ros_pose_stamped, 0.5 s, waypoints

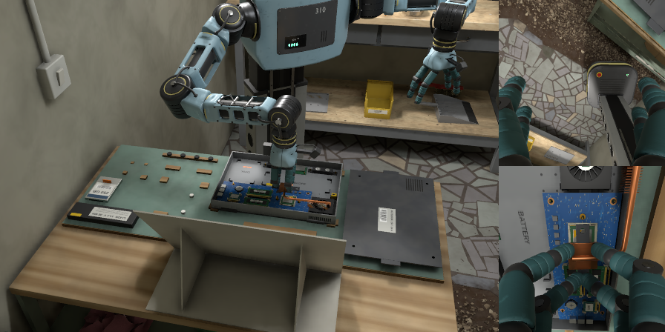R 478 -231 89, -3 1 -100, 83 -56 -3, 16, tips 19 -15 130, 19 17 131, -19 5 130, -19 -5 131. L 415 269 219, 0 0 -100, 0 -100 0, 112, tips 19 66 131, 19 -66 131, -19 -66 131, -19 66 131. Base. Camera 1407 -665 925, -75 27 -60, 36 93 -3
right_pose: {position: {x: 0.4778, y: -0.2310, z: 0.0893}, orientation: {x: -0.882, y: -0.471, z: 0.010, w: 0.011}}
right_gripper: {position: 0.0157}
right_thumb: {thumb_x: 0.0185, thumb_y: -0.0148, thumb_z: 0.1298}
right_index: {index_x: 0.0186, index_y: 0.0171, index_z: 0.1309}
right_middle: {middle_x: -0.0186, middle_y: 0.0050, middle_z: 0.1296}
right_ring: {ring_x: -0.0186, ring_y: -0.0051, ring_z: 0.1310}
left_pose: {position: {x: 0.4153, y: 0.2692, z: 0.2186}, orientation: {x: -1.000, y: 0.000, z: 0.000, w: 0.002}}
left_gripper: {position: 0.1117}
left_thumb: {thumb_x: 0.0186, thumb_y: 0.0661, thumb_z: 0.1310}
left_index: {index_x: 0.0186, index_y: -0.0661, index_z: 0.1311}
left_middle: {middle_x: -0.0186, middle_y: -0.0661, middle_z: 0.1311}
left_ring: {ring_x: -0.0186, ring_y: 0.0661, ring_z: 0.1310}
base: {forward: 0.0000, left: 0.0000, turn_left: 0.000}

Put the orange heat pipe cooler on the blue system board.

right_pose: {position: {x: 0.4802, y: -0.2240, z: 0.0632}, orientation: {x: -0.884, y: -0.467, z: 0.010, w: -0.005}}
right_gripper: {position: 0.0011}
right_thumb: {thumb_x: 0.0186, thumb_y: 0.0001, thumb_z: 0.1232}
right_index: {index_x: 0.0186, index_y: -0.0086, index_z: 0.1184}
right_middle: {middle_x: -0.0186, middle_y: -0.0159, middle_z: 0.1168}
right_ring: {ring_x: -0.0186, ring_y: 0.0200, ring_z: 0.1155}
left_pose: {position: {x: 0.4147, y: 0.2689, z: 0.2188}, orientation: {x: -1.000, y: 0.000, z: -0.001, w: 0.001}}
